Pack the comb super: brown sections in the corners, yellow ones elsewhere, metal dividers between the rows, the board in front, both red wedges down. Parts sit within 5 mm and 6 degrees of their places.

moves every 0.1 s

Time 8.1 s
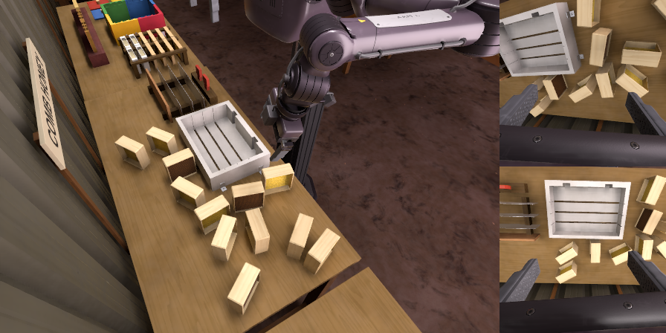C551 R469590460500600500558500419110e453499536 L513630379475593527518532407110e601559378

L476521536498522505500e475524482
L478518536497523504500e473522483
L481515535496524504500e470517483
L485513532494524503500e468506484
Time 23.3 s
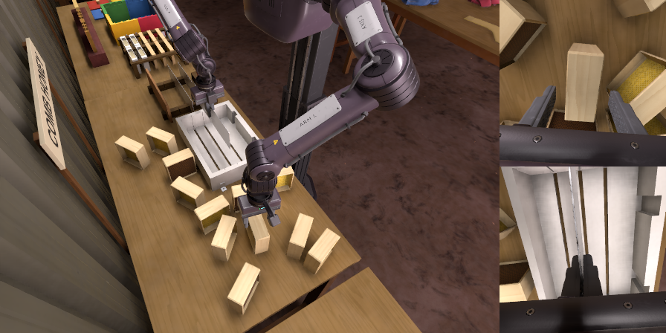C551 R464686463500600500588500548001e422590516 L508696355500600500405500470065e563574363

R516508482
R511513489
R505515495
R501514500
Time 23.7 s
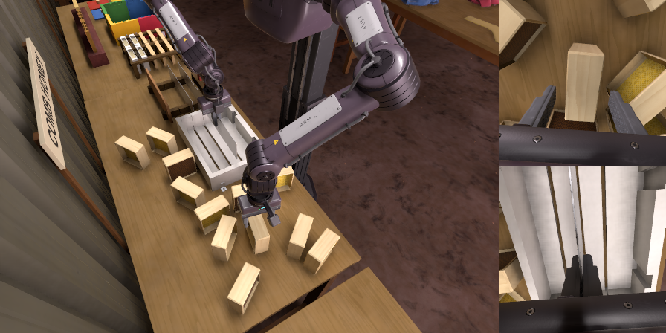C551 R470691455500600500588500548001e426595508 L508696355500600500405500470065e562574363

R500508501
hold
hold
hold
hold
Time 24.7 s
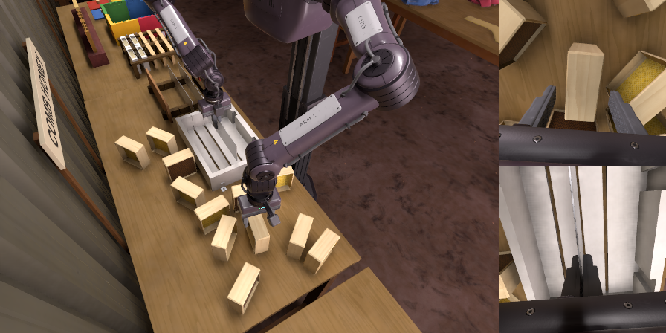C551 R470694456500600500588500548001e426596509 L508696355500600500405500470065e562574363

R501505502
R501510502
R501508502e502501496
R500503501
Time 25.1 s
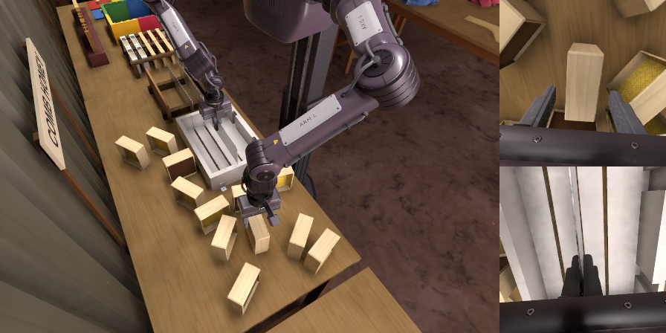C551 R471697456501600500588500548001e427597508 L508696355500600500405500470065e562575363

hold
R499500501
R498501501 L500499501
R498501501
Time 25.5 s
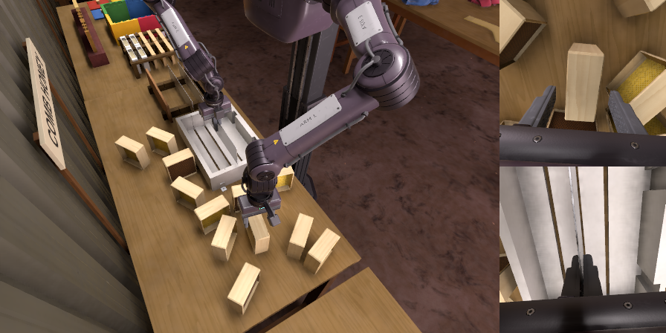C551 R470697456500600500588500548001e427596508 L508696355500600500405500470065e562575363

R500501501
R500501501
R501502502
R501502502
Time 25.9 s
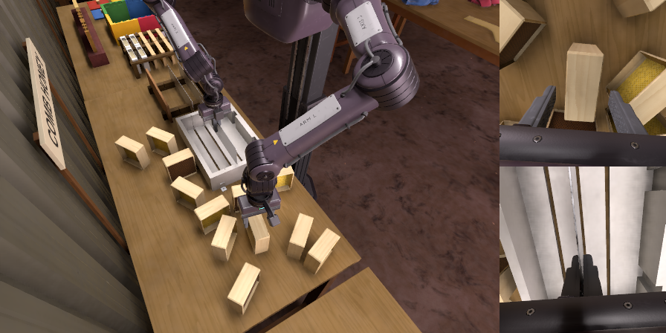C551 R470698456501600500587500548001e427597508 L508696355500600500405500470065e562575363

R501501501
hold
hold
hold
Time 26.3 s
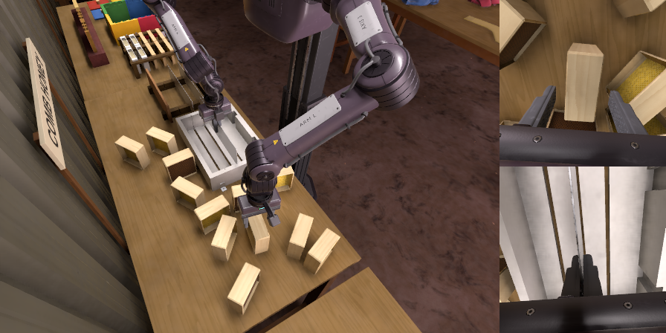C551 R470699455500600500588500548001e427597508 L508696355500600500405500470065e562575363

R500506502
R500513502
R500519501
R501522501
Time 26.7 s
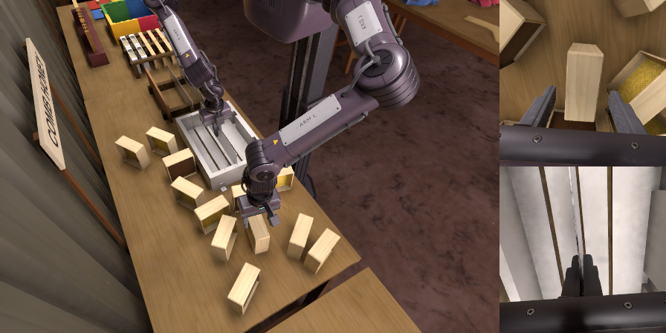C551 R470705455500600500588500548001e429600508 L508696355500600500405500470065e562575363

R501519501
R500515501
R500512501
R500509502500500500513
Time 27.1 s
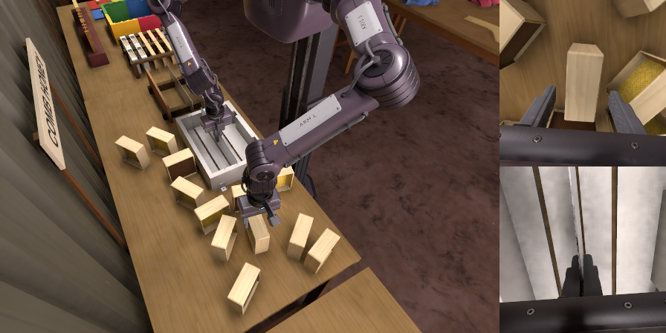C551 R470713455500600500588500548001e431603507 L508696355500600500405500470065e562575363

R500504502
R501500501
hold
R500498501
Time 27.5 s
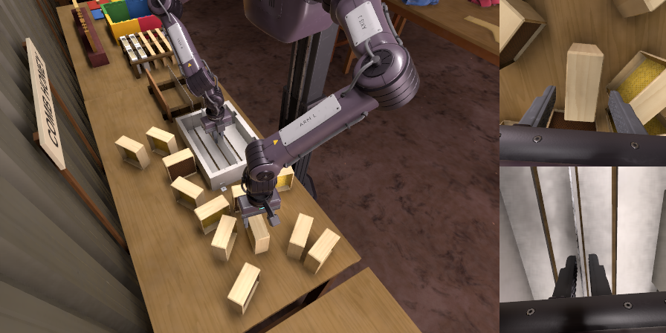C551 R470713455501600500588500548014e432604507 L508696355500600500405500470065e562575363

R500491501
R500481501
R500468501e490484500
R500460502e489480500
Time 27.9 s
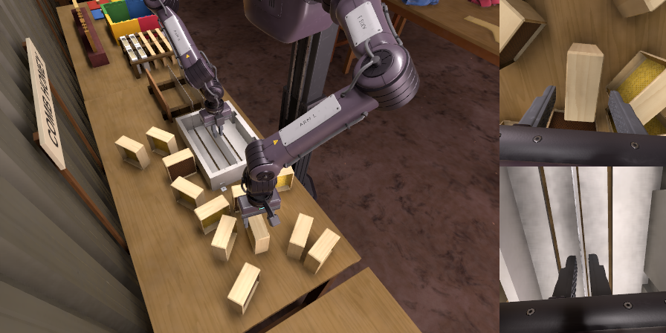C551 R470703455500600499588500548014e429600508 L508696355500600500405500470065e562575363

R499461503
R498466506500500500512
R493474513
R487482522
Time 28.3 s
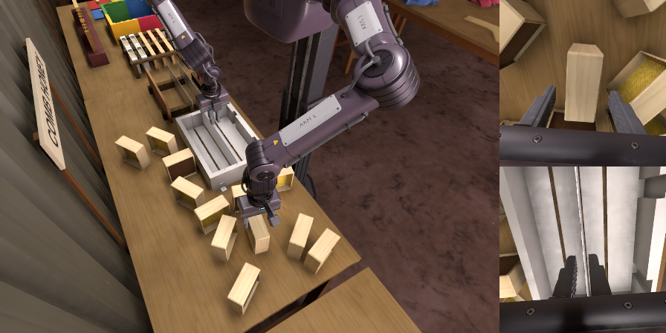C551 R469690458500600499588500548014e424593511 L508696355500600500405500470065e562574363

R482490531
R478494537
R476496542e491484544
R474496544
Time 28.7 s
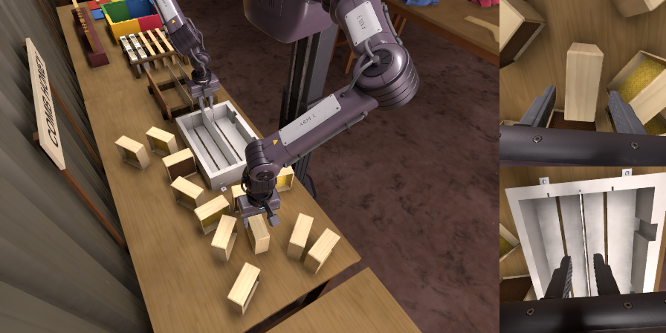C551 R458687476500600499587500548026e420587529 L508696355500600500405500470065e562575363

R473496544
R474496544
R474496544
R474496544
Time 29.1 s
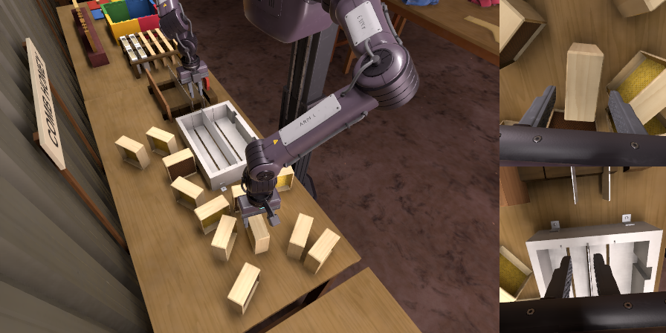C551 R446685495500600499587500548026e422580554 L508696355500600500405500470065e563575363

R474496545e517480546
R473496545e521482542
R473496544
R474496543
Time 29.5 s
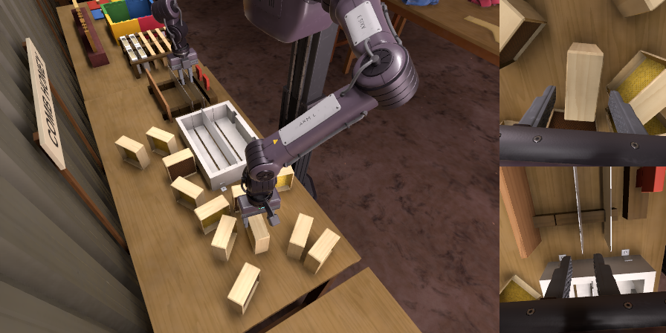C551 R435683512501600499587500548026e432572575 L508696355500600500405500470065e562575363

R477496539
R480497534
R485497524
R490498515
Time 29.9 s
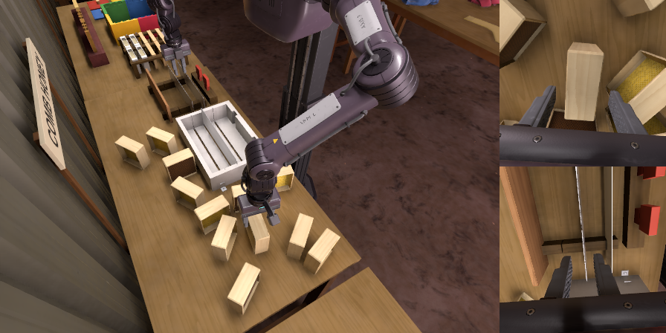C551 R425682528501600499587500549026e442568585 L508695355500600499405500470065e562575363

R496499507
hold
R501499501
hold
R501501502
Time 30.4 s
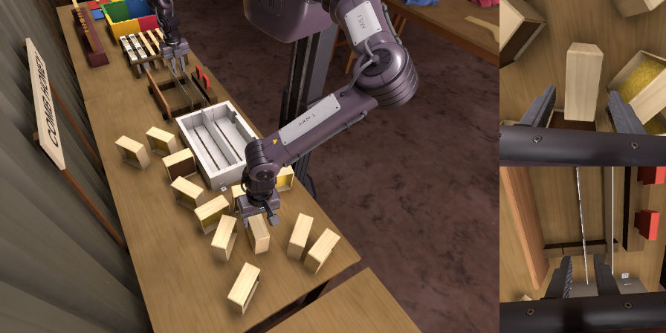C551 R425682529500600500587500548026e443568587 L508696355500600500405500470065e562575363

R498506505
R495513511
R492523518
R489530523
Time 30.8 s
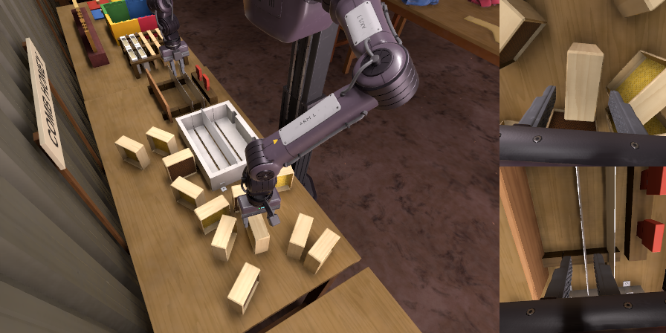C551 R422688533500600500587500548026e442569586 L508696355500600500405500470065e562575363

R489533525
R490532521
R494530514
R498528507
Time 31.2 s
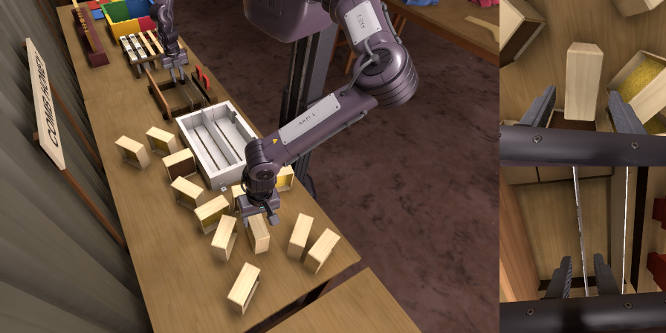C551 R418703542501600500587499548026e438572582 L508696355500600499405500470065e562575363

R500527502
R501526500
R501522500
R501516500
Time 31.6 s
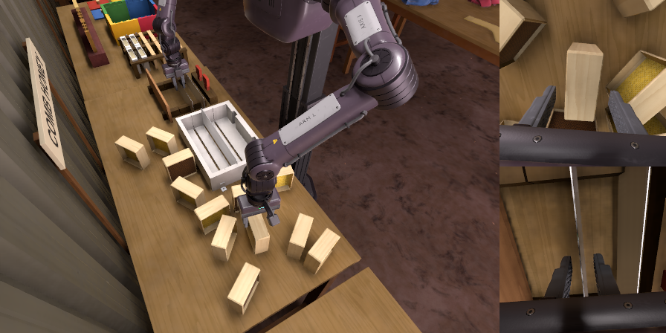C551 R417714543501600500587500549026e434579575 L508696355500600499405500470065e562575363

R501507501
R501501501
hold
R501499500500500501474
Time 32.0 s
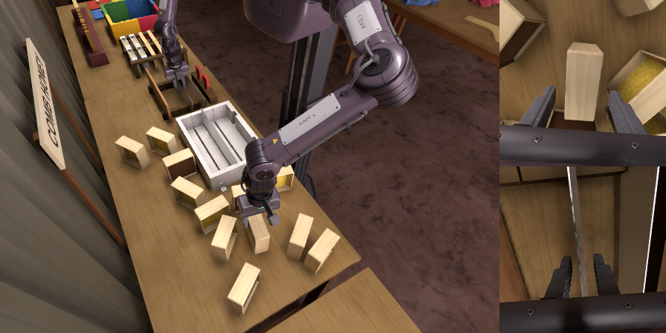C551 R418717543500600500587500548026e433580574 L508696355500600499405500470065e562575363

hold
hold
hold
hold
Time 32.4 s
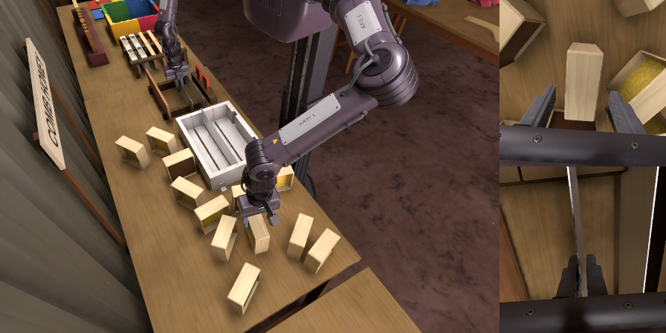C551 R418717543500600500587500548002e433580575 L508696355500600499405500470065e562575363

hold
hold
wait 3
R500499499500500500500
hold
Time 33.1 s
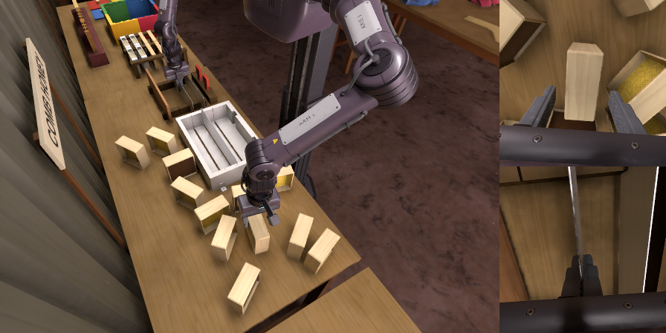C551 R418717543500600500587500549001e433580574 L508696355500600499405500470065e562575363

hold
R500491499
R500480499
R500467499
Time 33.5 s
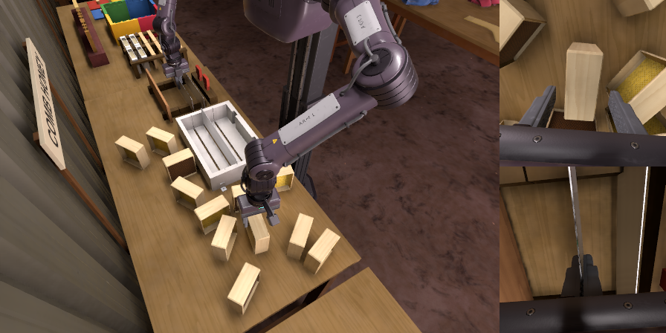C551 R418711542501600500587500548001e434578577 L508696355500600499405500470065e562575363

R501456499
R505450495
R511452490
R517459481
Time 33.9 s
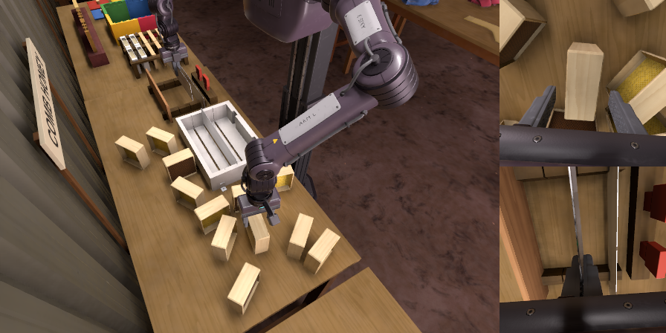C551 R419693540500600500587501549001e443569587 L508696355500600499405500470065e562575363

R524468472
R529481465
R531492461
R532498461
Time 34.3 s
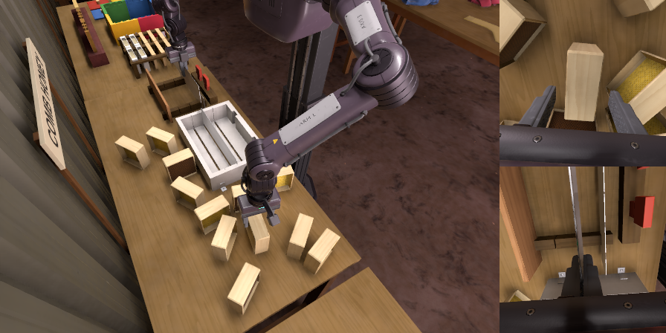C551 R433683523500600500587500548001e441569585 L508696355500600500405500470065e562575363

R533500461e472511469
R533502461
R532502461
R534502461
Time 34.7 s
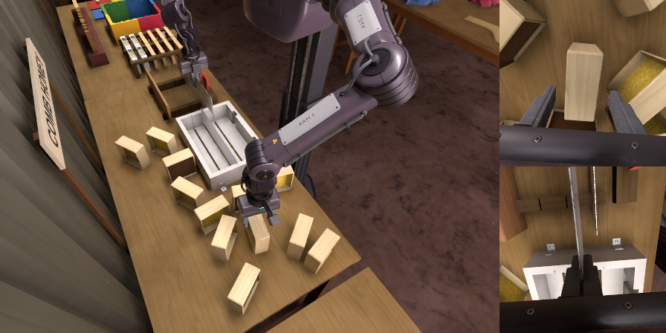C551 R447684505500600500587500548001e429576570 L508696355500600499405500470065e562575363

R533501460
R532501461
R532502461e487520442
R532502461e492518439
